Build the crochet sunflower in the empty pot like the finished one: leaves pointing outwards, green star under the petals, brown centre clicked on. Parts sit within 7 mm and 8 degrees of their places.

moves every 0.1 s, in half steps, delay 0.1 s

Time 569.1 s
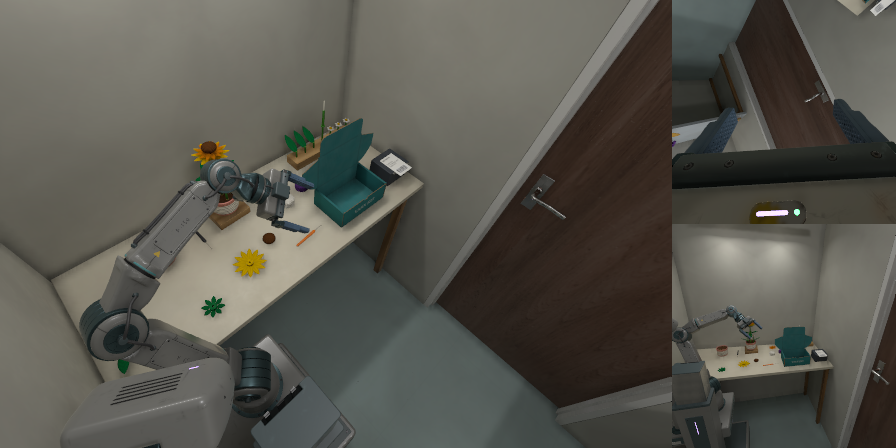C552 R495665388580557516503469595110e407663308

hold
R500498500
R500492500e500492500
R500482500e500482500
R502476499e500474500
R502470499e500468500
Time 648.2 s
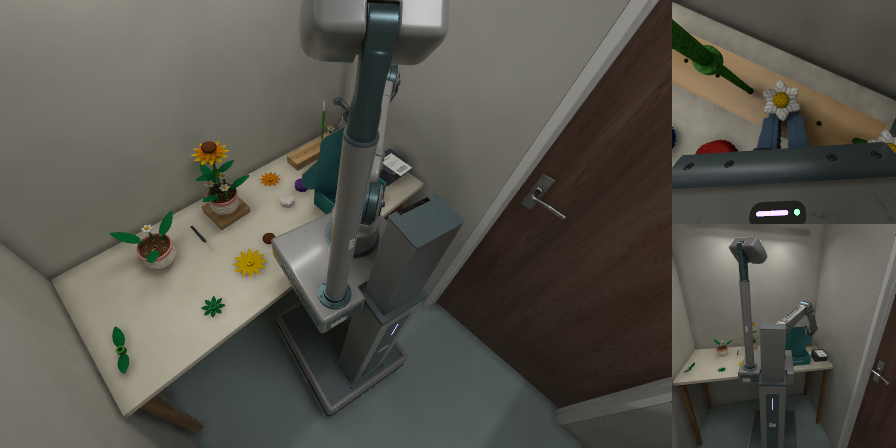C552 R511739557449585514527500596007e541628485

R499444498
R501436497500504500500e486454478
R504422492499508498500
R507408478498518494500
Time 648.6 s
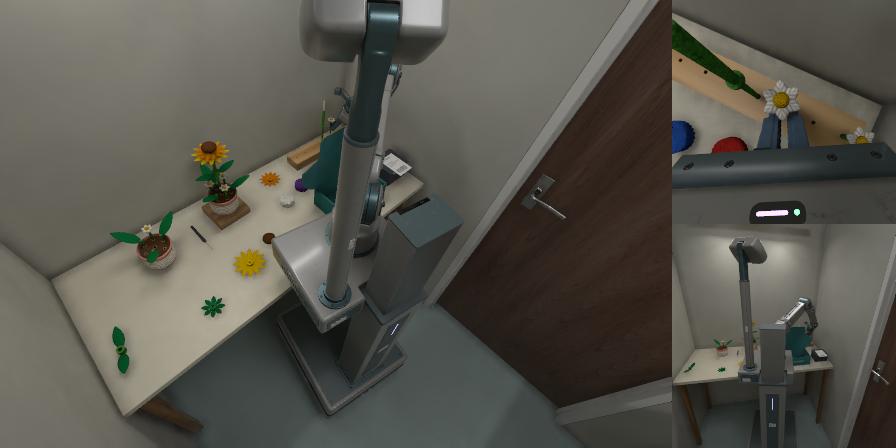C552 R511727557449585515528500596007e540619481

R514398461495526491500
R516396443494532489500
R515400429493536486500
R507408419491538486500
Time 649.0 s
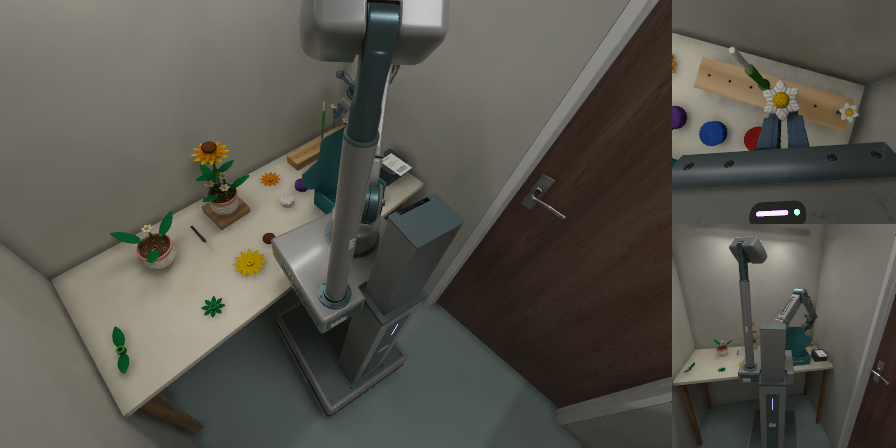C552 R513706549458588521545500589007e534600468

R500416411489538487500
R491424403490536489500
R479432399490534489500
R468442397490530491500
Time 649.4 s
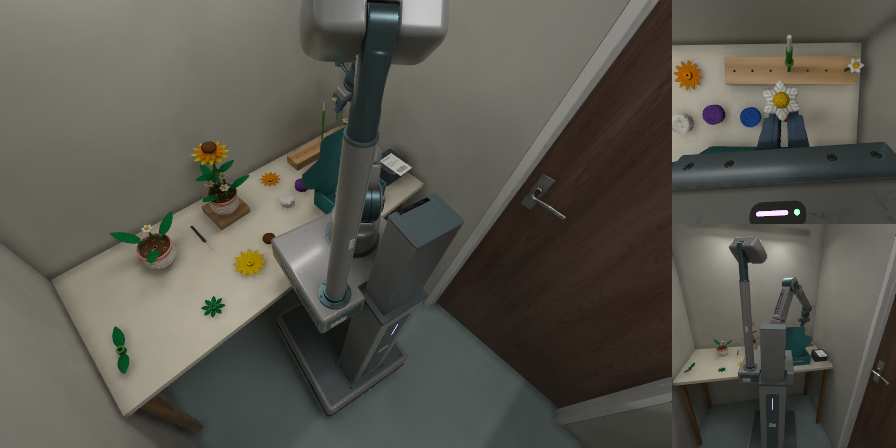C552 R514688530473593525568500573007e524582444

R457450396491526493500
R449458397492522494500
R439464399492518496500
R430472399495516498500
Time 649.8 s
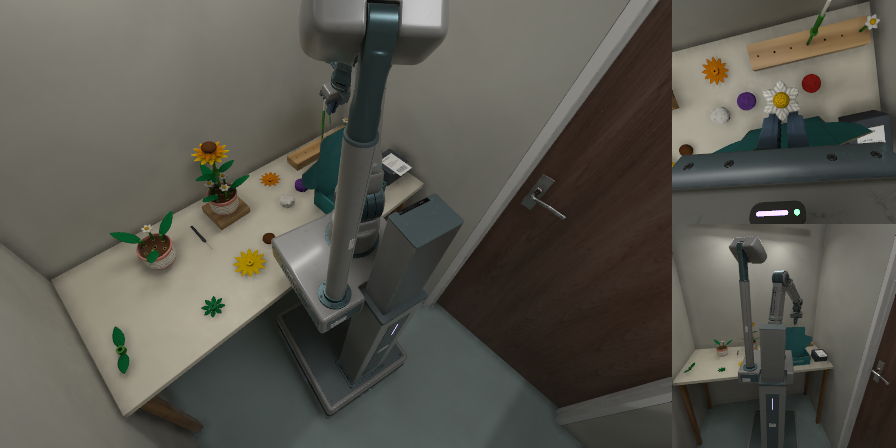C552 R505676508483595525581500558007e522573420

R425480401495512498500
R420484405497510499500
R417488409498510501500
R415492411498510501500
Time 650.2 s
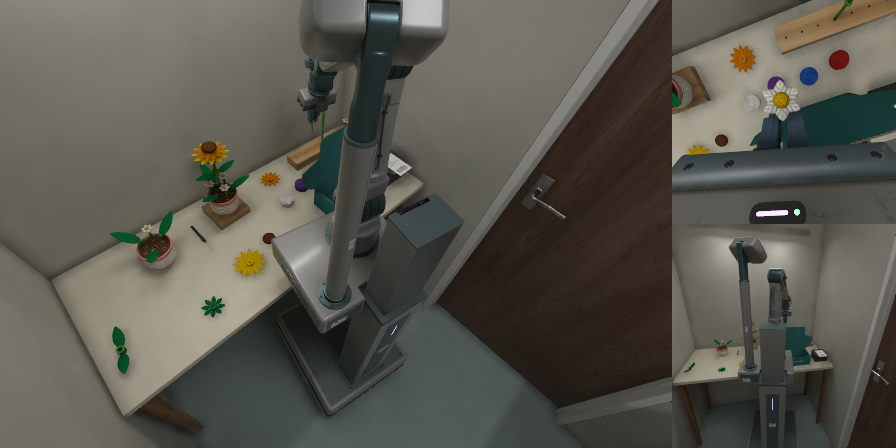C552 R489671487487596524587500550007e527571403

R414496412500508500500
R410502413501508502500
R409504416501508502500
R409506418503506501500
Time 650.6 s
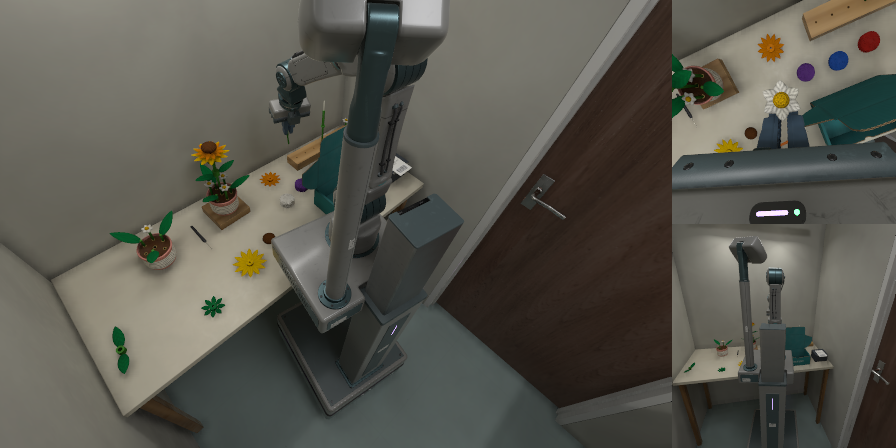C552 R470670468488596525590499544007e529570396

R407510418503506503500
R405512419503508503500
R406516421503508503500
R405520423503508503500
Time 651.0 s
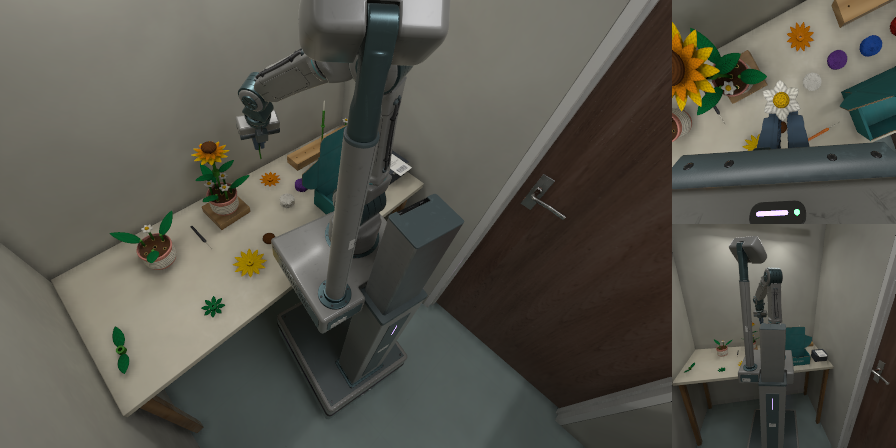C552 R450672450489595528592499540007e524570398

R406522425503508503500
R404526426506508504500
R404530428506510504500
R406532427506512504500
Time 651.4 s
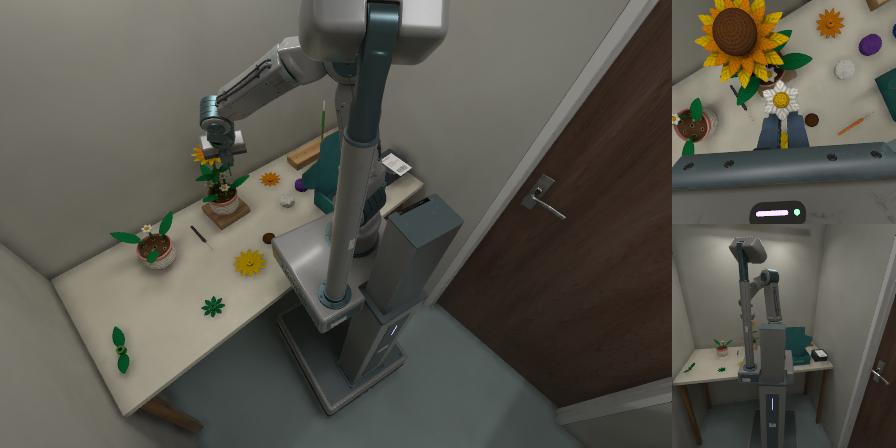C552 R430677433489594533594500534007e509572407

R407534429507512502500
R406538432507512502500
R406542433508514504500
R409546435510516503500
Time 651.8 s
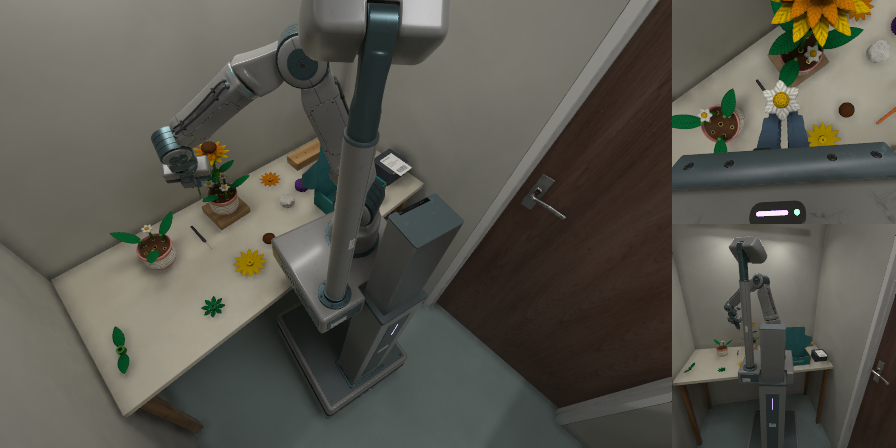C552 R409684418491592538597499526007e486581411

R410548437510516503500
R410552438510516503500
R411554440510516503500
R413560442510518503500
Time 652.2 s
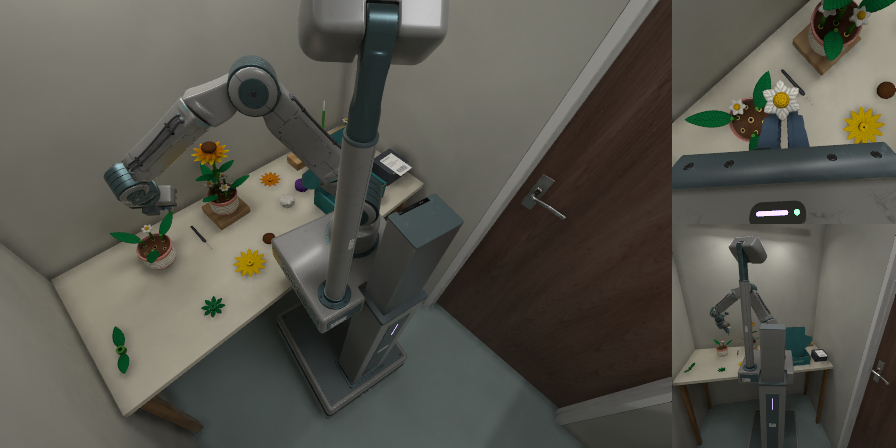C552 R390695404495589545599499514007e463596405

R416564443509520501500
R426568452507520502500
R442570461507518502500
R464562477504514501500
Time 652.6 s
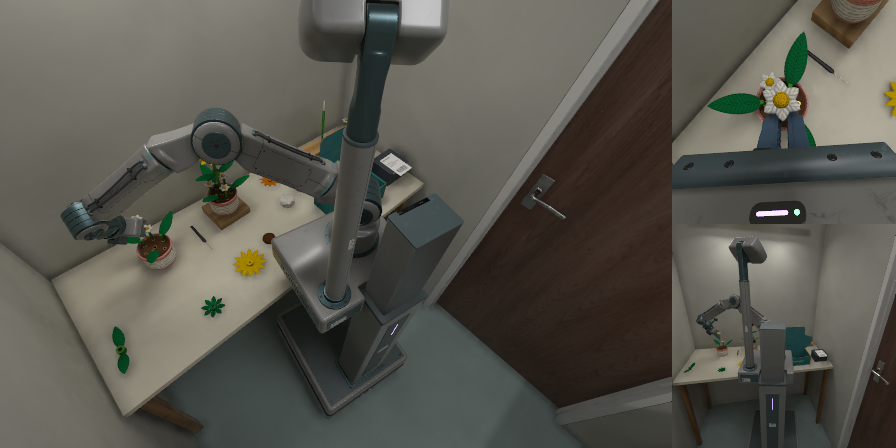C552 R372709392501586551600499499007e444619393

R485552493
R497538503
R501530502
R500518500
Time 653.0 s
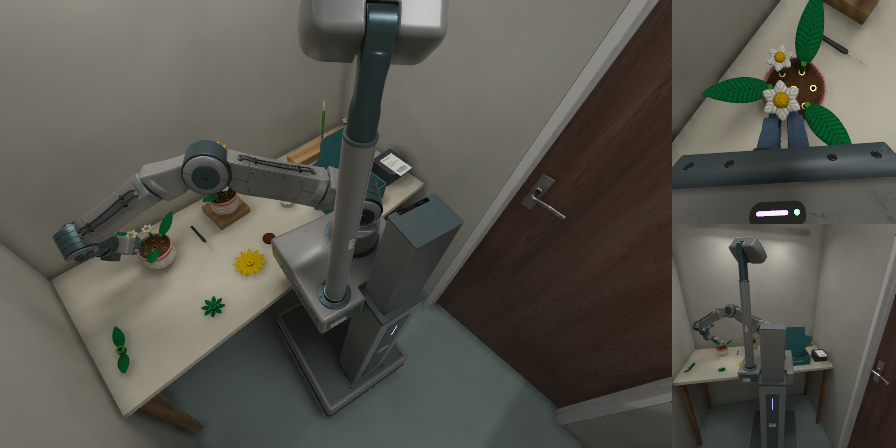C552 R367721389505585553600499492007e438633388

hold
hold
hold
R500508500
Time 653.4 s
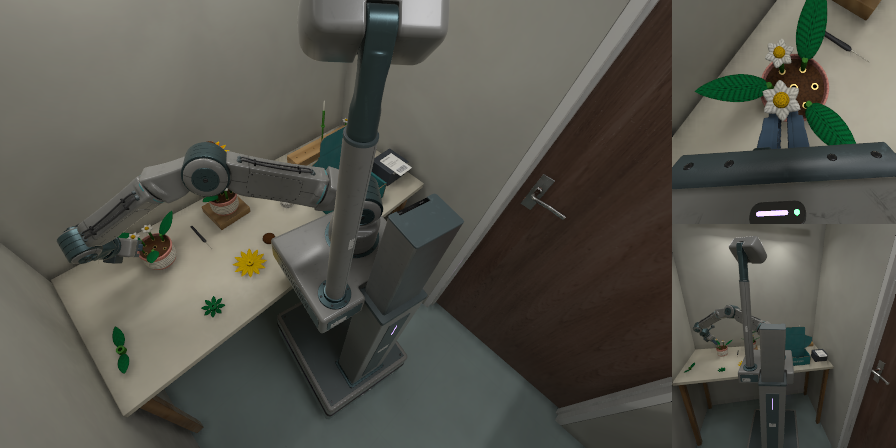C552 R367723389504585553600500492007e438634387

R500514500
R501512504
R500506506
R500504506
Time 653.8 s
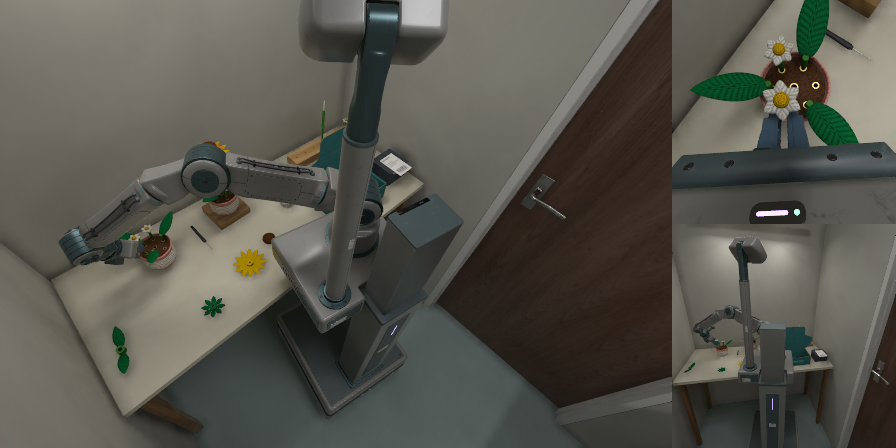C552 R367725389504585553600499493007e438635387

R502504506
R501504502
R500506500
hold
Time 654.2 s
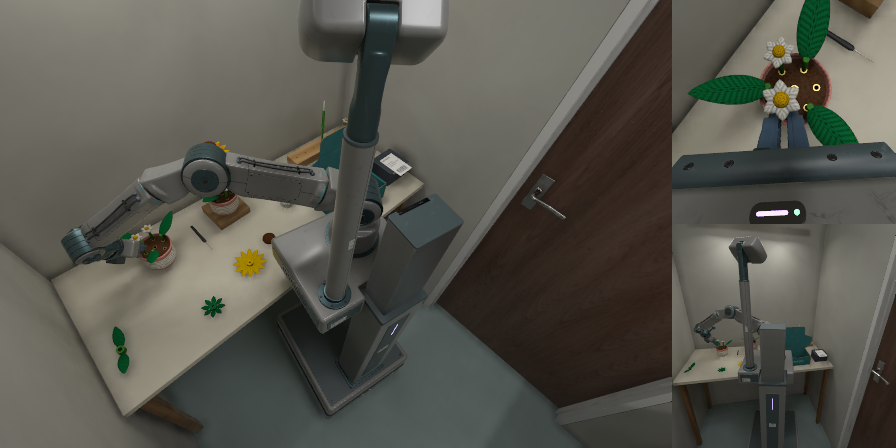C552 R367726390504585553600500493007e437636388

hold
hold
hold
hold
hold
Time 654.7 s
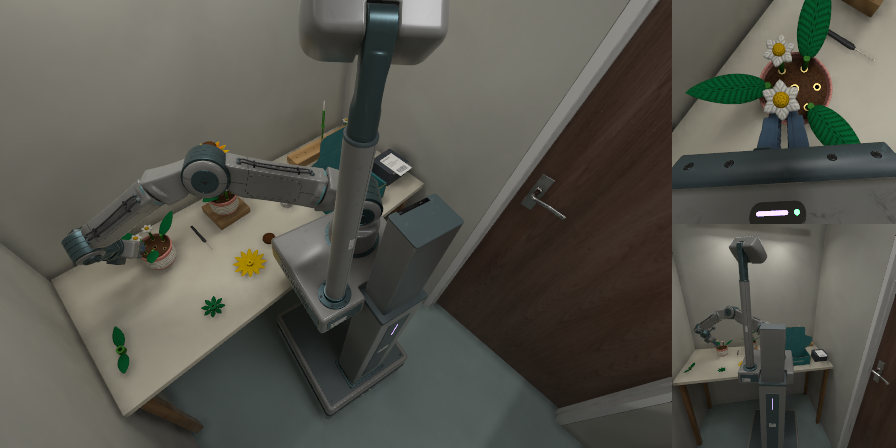C552 R367727390504585553600500493007e437636388

R502512499e496508508
R500524500
R501528502
R500524500
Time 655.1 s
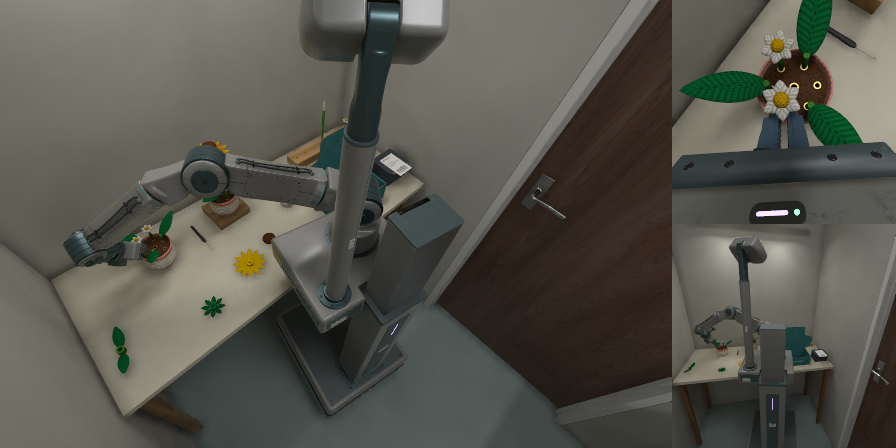C552 R367729390504585553600500493007e437638389

R500518500
R500512500
hold
hold
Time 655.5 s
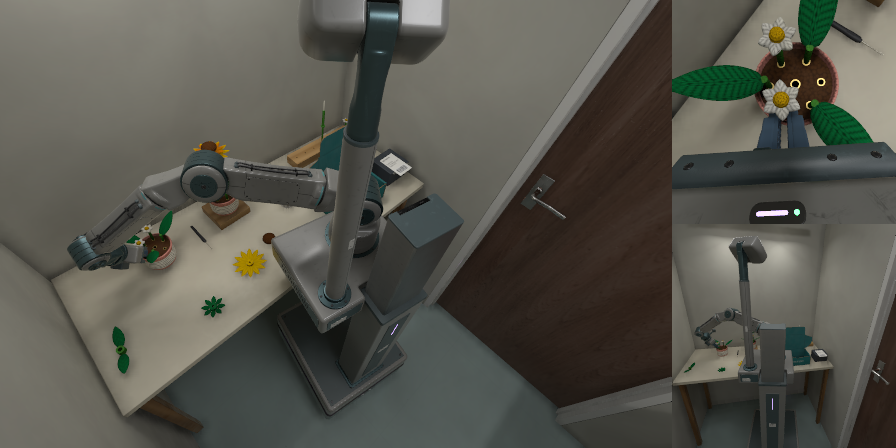C552 R367733390504585553600500492007e436640388

hold
hold
hold
hold
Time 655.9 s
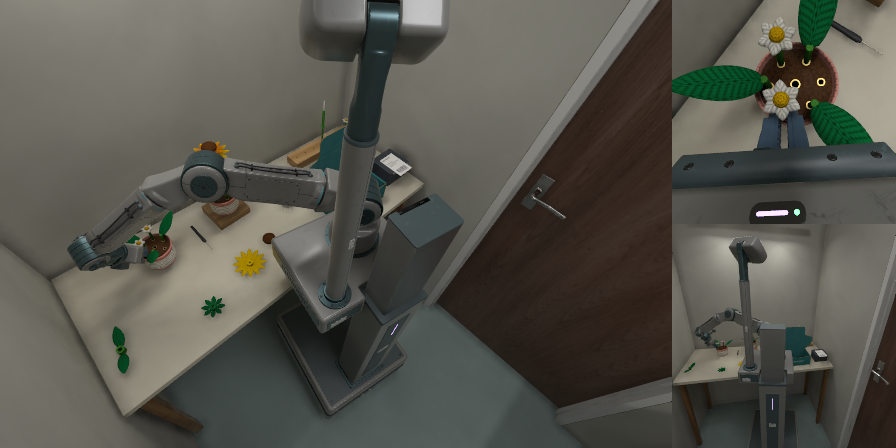C552 R367733390504585553600500492007e436641388

hold
hold
hold
hold
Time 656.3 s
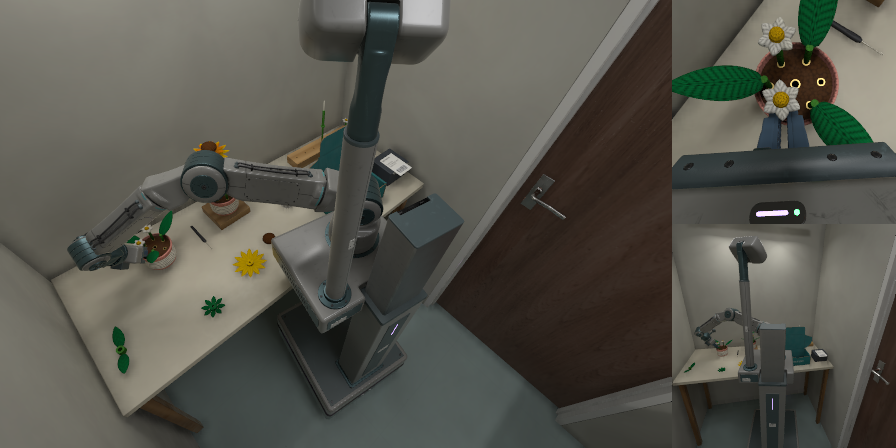C552 R367733390504585553600500492007e436641388

hold
hold
R502504499498500501511
hold
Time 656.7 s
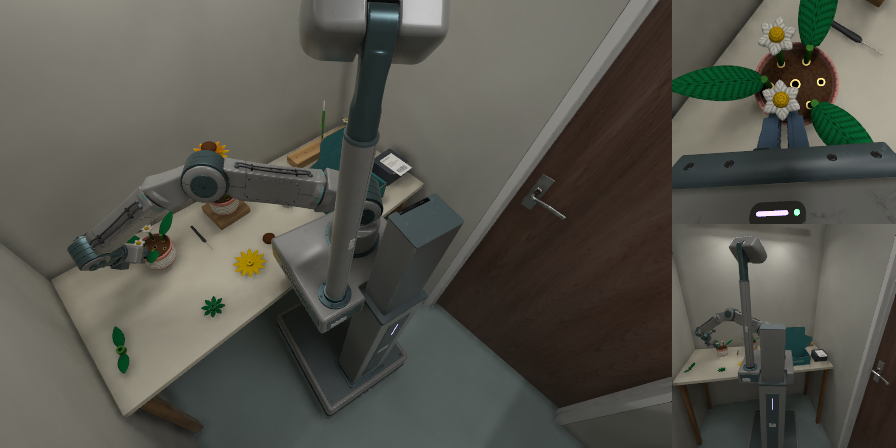C552 R367733390504585553600500492007e436641388

R500502500
R499486492
R499468479
R499452468
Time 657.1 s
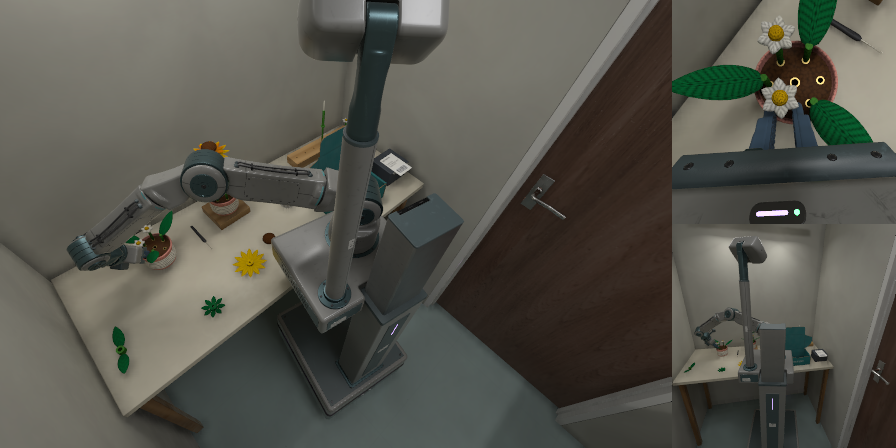C552 R367731388504585552600500492018e436640388

R502442470
R516428490504500499500
R536410517506500498500
R551402541506500500500
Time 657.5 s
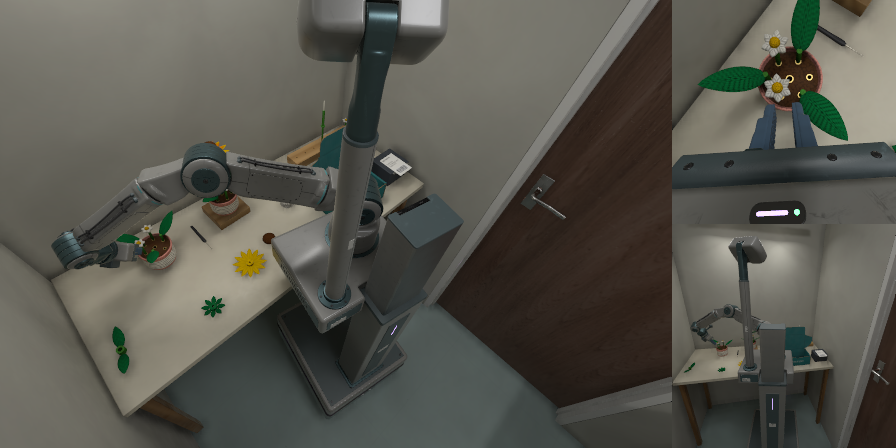C552 R369718384504584554600500493018e439633385

R559402560508500499500e553396541
R565410568508500499500e558402543
R567414574508500499500e563406541
R570418579508500497500e569412539
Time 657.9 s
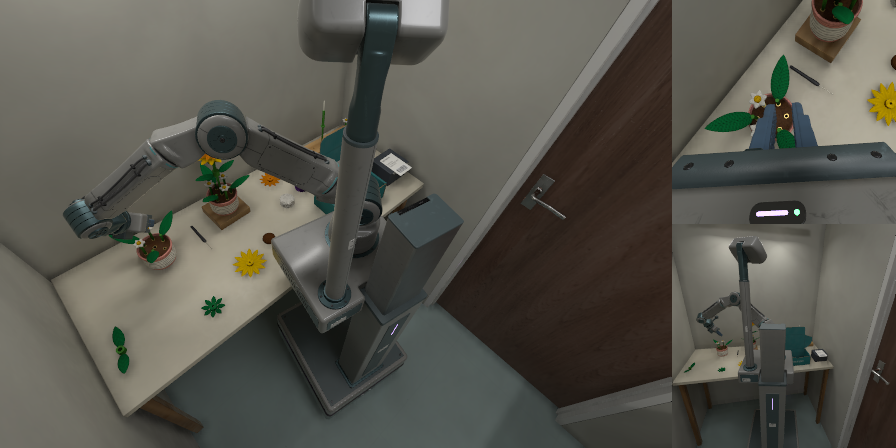C552 R382697397504581558600500493018e449611393

R571422581506500498500e575420537
R572428583506500498500e580426533
R574432584e583432530
R575438586504500499500e587438529
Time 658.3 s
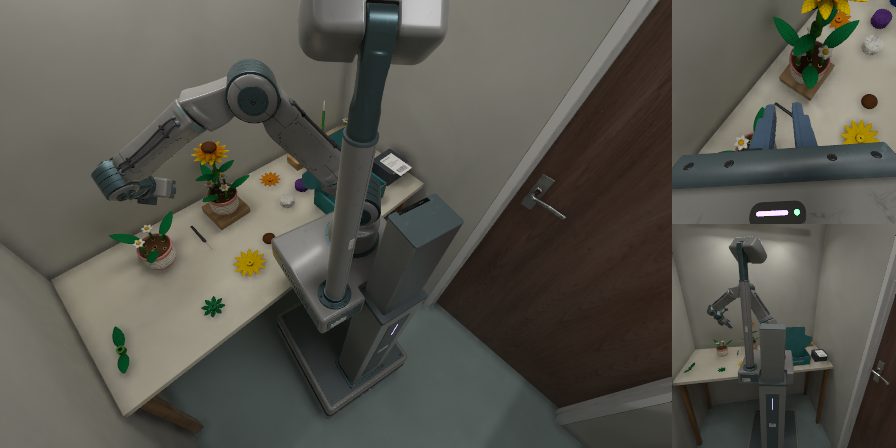C552 R397681414504578562600500494018e466593400

R576442588
R578450589
R581456590500500500500
R583466591497500499500
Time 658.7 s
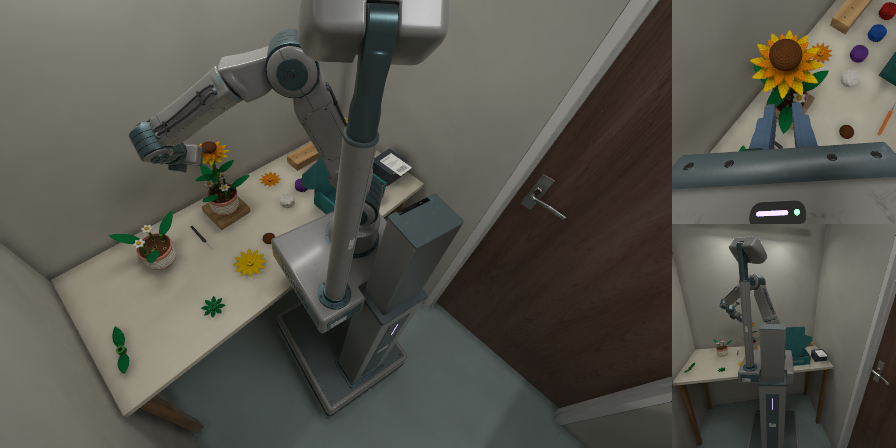C552 R414669433503578563600500495018e485581405

R586474593496500499500
R586484593494500500500
R588494592492500501500
R587504590489500500500
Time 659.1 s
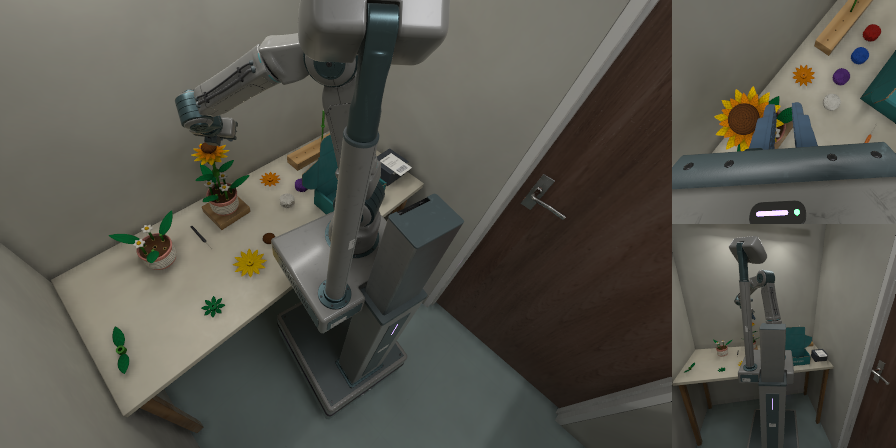C552 R432665453503580560600500495018e504574406

R587512590489498500500
R587520590489498500500
R586526588490500501500
R584532587490500501500
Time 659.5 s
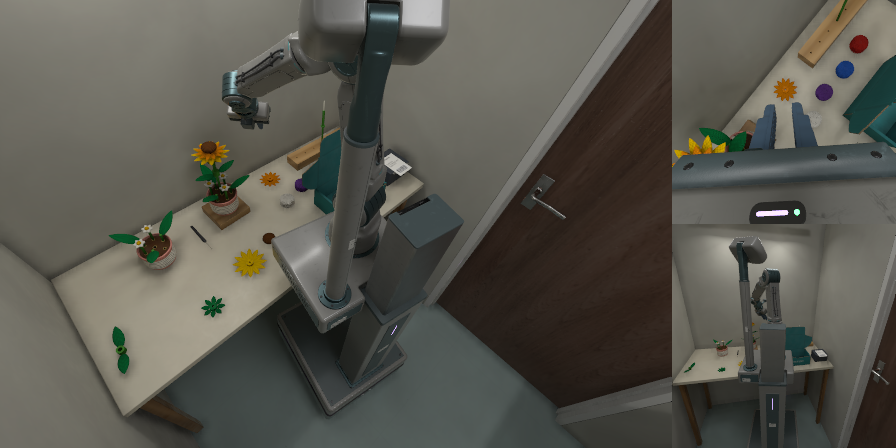C552 R451668473502585553600500496018e515572406

R584538587489500500500
R586542586489500500500
R583544585492500501500
R583548585494500500500
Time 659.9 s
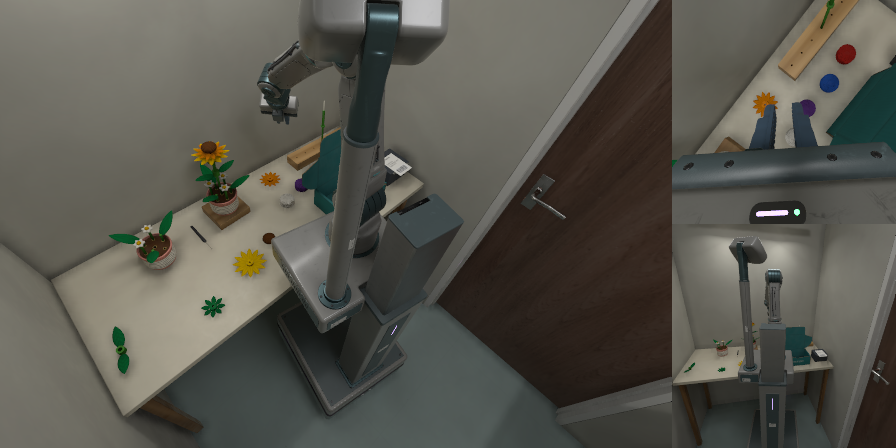C552 R469676492502589546600500496018e516572411

R581550584496498499500
R581550586
R581550586
R581552584
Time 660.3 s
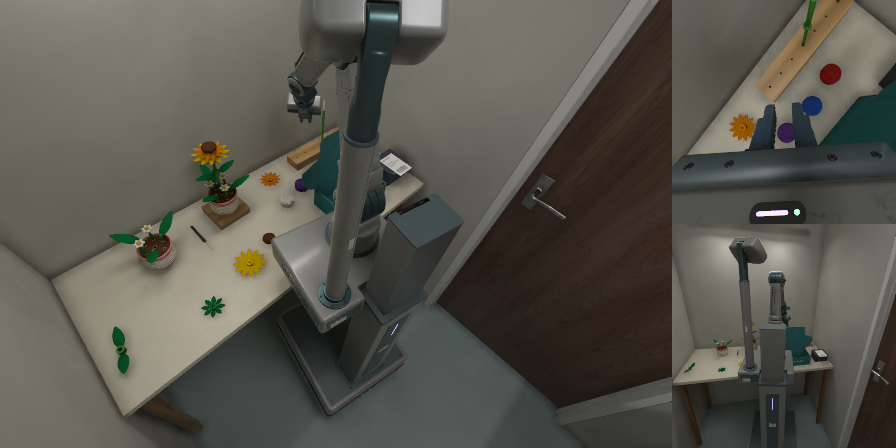C552 R487687510501590543600500497018e513575423

R579554586502500499500
R578556587504498501500
R575556586506498500500
R573558587508500499500
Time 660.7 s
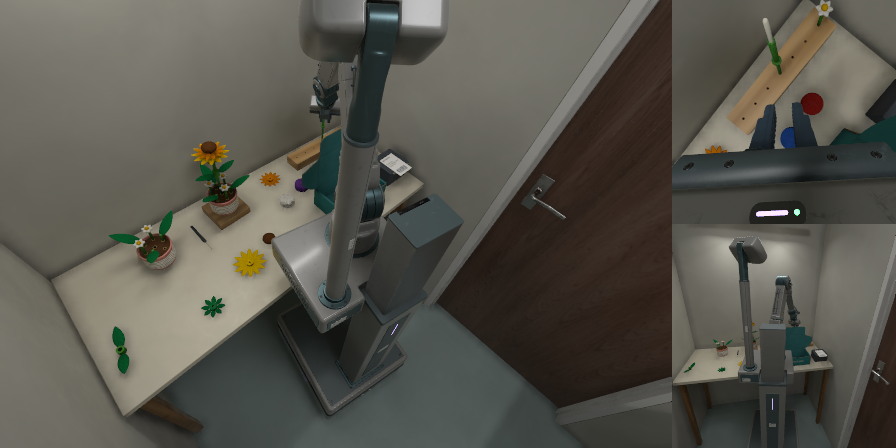C552 R504699529501589545600500497018e515581441

R571562587508500499500
R565566587508498499500
R561570589508498499500
R548570583506498500500
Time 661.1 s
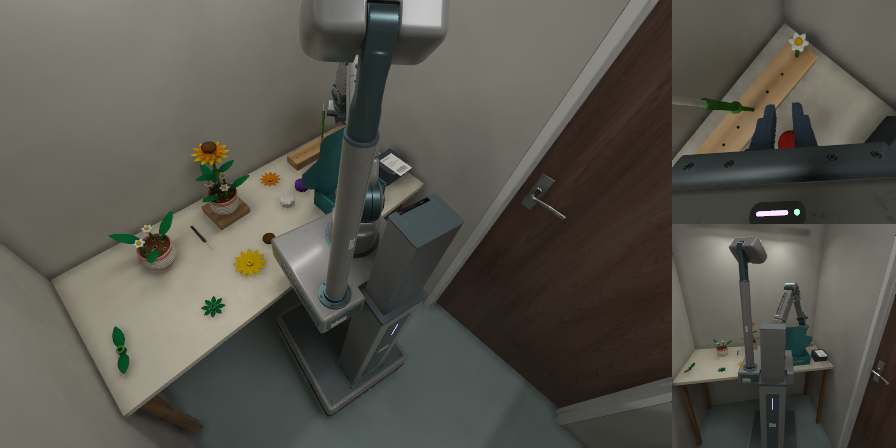C552 R519713548501587550600500498018e521593460

R534570573506500500500
R520560557504500501500
R506546540
R499532528
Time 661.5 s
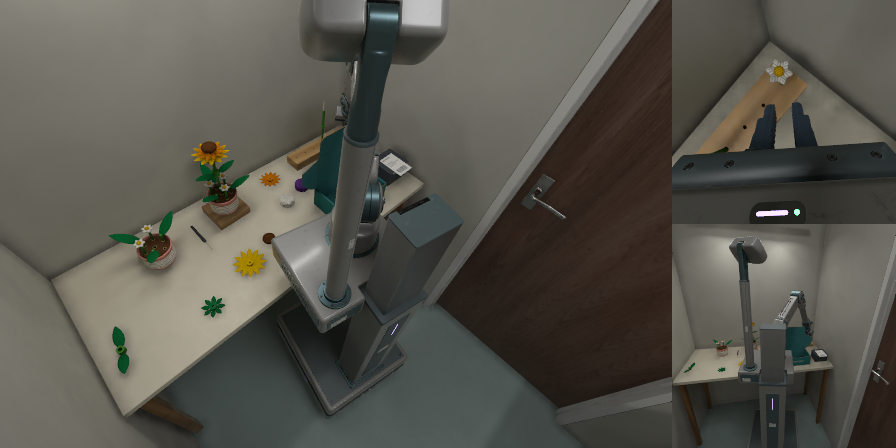C552 R527727562501585552600500498018e527608475

R496524518
R497514510
R499504504
hold
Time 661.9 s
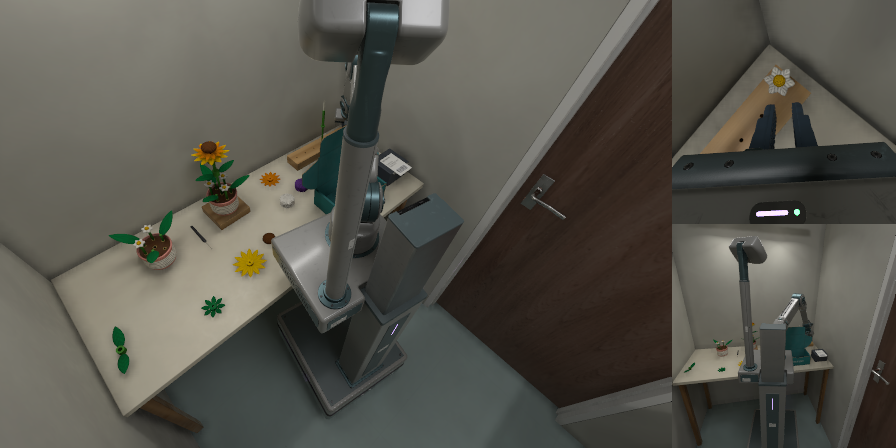C552 R526732566501585553600500498018e527613479

hold
R496512508
R497524516502498499500
R497530522
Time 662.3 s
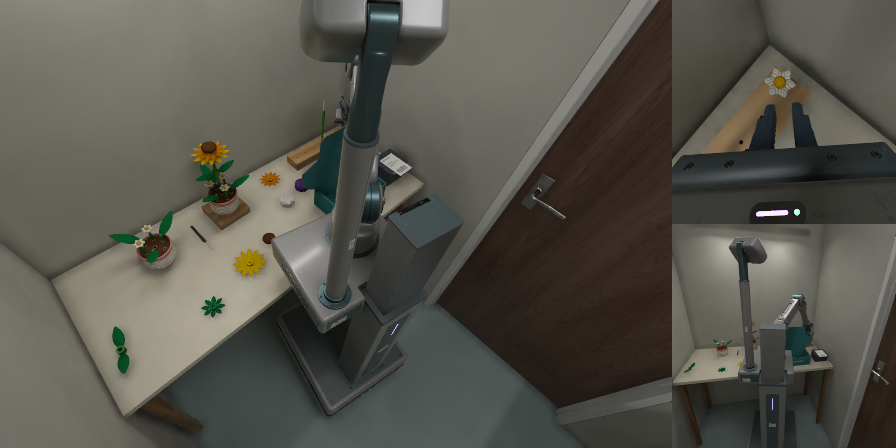C552 R526733567501585553600500498018e527615479

R499528522
R498526520
R498526518
R498516511500498500500
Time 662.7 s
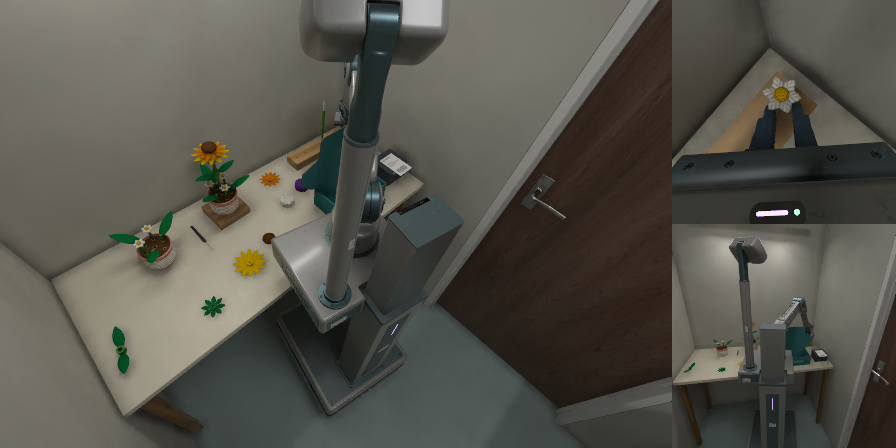C552 R526739571501585553600500499018e527621483

hold
R500498500500500500500
hold
R500500500500500500489
